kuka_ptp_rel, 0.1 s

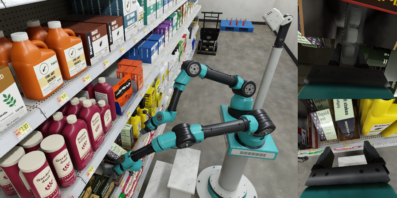R joints -24 68 97 -120 43 -42, 727 115 225, 72 -10 -69, -13 -99 0, 82. L joints 21 77 44 85 14 62, 896 400 107, 86 -11 -50, 14 99 1, 34. Camera 492 1219 1212, 15 -83 -54, -99 -17 -1

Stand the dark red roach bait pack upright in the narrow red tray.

L: PTP_REL {A1 0.01, A2 0.09, A3 -0.15, A4 -0.25, A5 0.02, A6 0.25}
L: GRIP(31.5)
